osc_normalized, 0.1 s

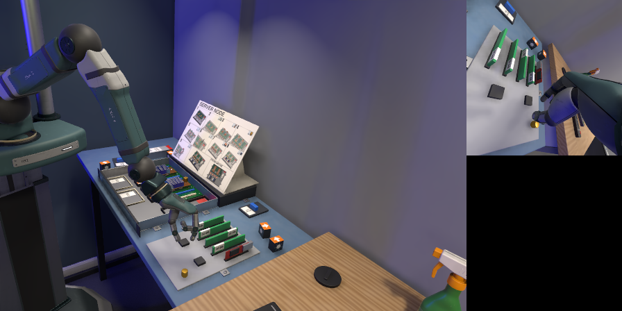R 618 153 939, 24 -21 -95, 81 59 8, 15, tips 15 26 125, 15 68 126, 6 43 74. Base. Camera 1090 -450 1548, -45 80 -40, 85 52 9

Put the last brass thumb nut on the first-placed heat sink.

[0.074, -0.096, -0.048, -0.044, -0.010, 0.006, 0.70, 0.000, 0.000, 0.000, 0.000, 0.000, 0.000, 0.000, 0.000, 0.000, 0.000, 0.000, 0.000]
